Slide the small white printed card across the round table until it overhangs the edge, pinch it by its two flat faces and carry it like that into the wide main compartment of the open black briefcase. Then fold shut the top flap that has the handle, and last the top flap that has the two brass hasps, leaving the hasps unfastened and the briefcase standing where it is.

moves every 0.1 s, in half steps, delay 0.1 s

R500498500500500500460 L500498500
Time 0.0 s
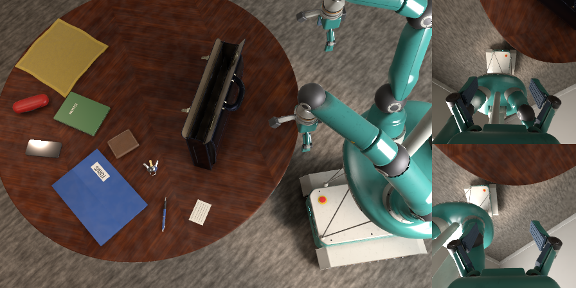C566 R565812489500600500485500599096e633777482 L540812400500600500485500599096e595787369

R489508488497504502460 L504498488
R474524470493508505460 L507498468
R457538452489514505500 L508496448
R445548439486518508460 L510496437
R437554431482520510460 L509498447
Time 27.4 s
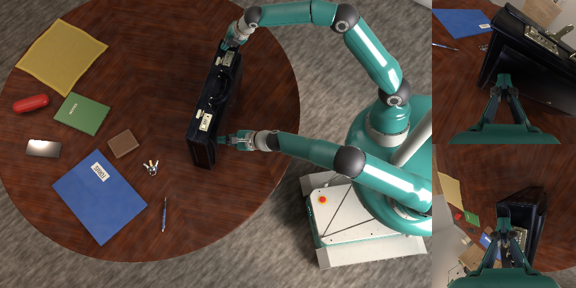C566 R480851511453587514584549474000e576787487 L475873423417550525506463593000e571802373

R509468499 L533496491
R520436493500500500540 L565494481500500500540
R540414484500500500540 L588478475500500500540
R558412479500500500540 L595468472500500500540
R569416476500500500540 L580468478500500500540
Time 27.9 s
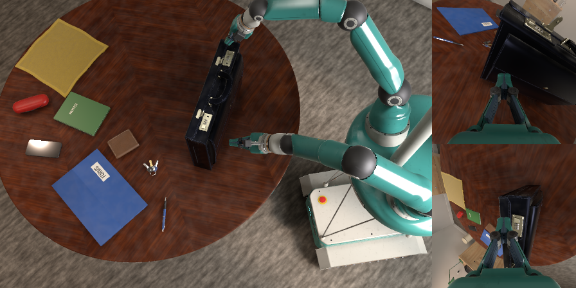C566 R486838508454588514584548474000e581782486 L489870418417550525506463593000e576794369

R572426474500500500540 L554476487500500500540
R558444479500500500540 L527486493500500500540
R540462484499500498540 L509494499500500500540
R520480493499500498540 L500498500499500498540
R506494498500500500539 L498498501499500498538
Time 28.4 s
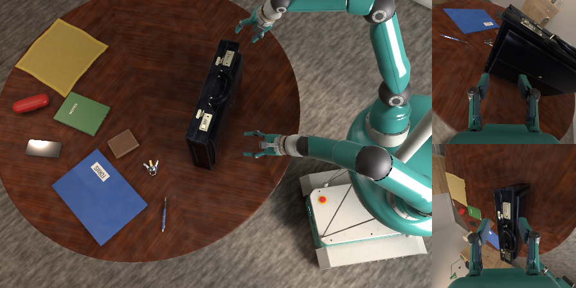C566 R501822503454587515584549474065e598771483 L499866415417550526506463593065e583785366

R500498500
hold
hold
hold
hold
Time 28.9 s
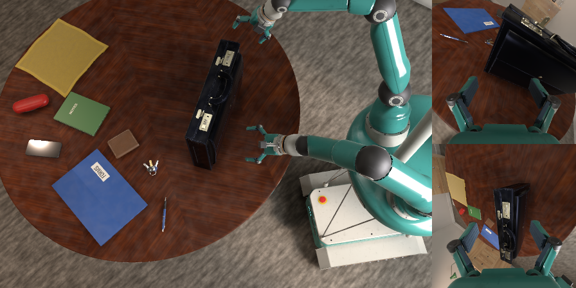C566 R501822503454587515584549474096e599771483 L499866415417550525506463593096e583785366

L502498499
hold
hold
hold
hold
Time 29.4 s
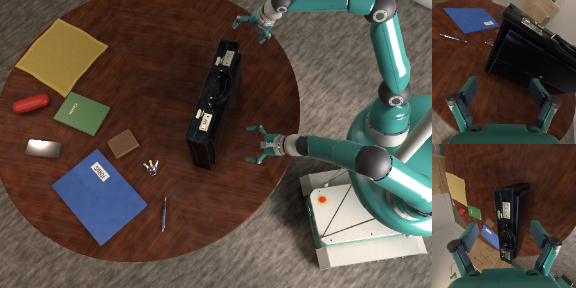C566 R501822503454587515584549474096e599771483 L499866415417550525506463593096e583785365

done
